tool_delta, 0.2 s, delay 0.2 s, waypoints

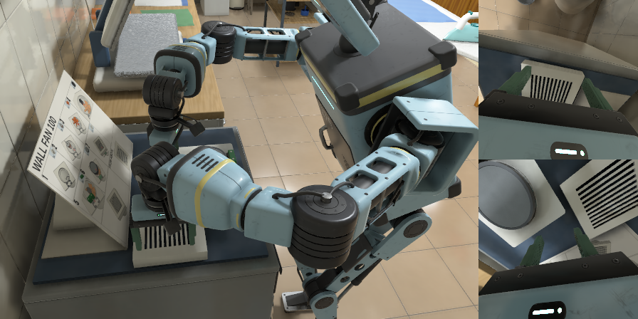R -148 648 782, 1 100 1, -18 1 -98, 60. L -128 670 553, 0 100 0, -99 0 -17, 100. Base. Camera 1630, 3 62 78, 100 -4 0

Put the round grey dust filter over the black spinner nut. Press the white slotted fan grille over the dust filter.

R490509510500500469500 L500500500 B500500500
